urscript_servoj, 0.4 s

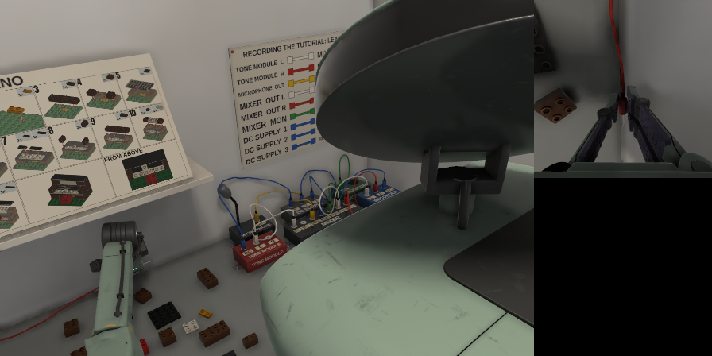R joints -62 82 76 83 -73 -64 72, 922 193 57, 63 -10 -77, 78 0 63, 13. Torso joints 579. Base. Camera -19 294 706, 78 -45 -43, -53 -84 -8
servoj([-1.0832, 1.4299, 1.3310, 1.4534, -1.2723, -1.1147, 1.2546])
rq_move(228)
set_torso([0.579])
set_base([0.000, 0.000, 0.0000])

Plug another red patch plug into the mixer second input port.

servoj([-1.1716, 1.3499, 1.3454, 1.7827, -0.9833, -0.9935, 0.9914])
rq_move(240)
set_torso([0.583])
set_base([0.000, 0.000, -0.0001])
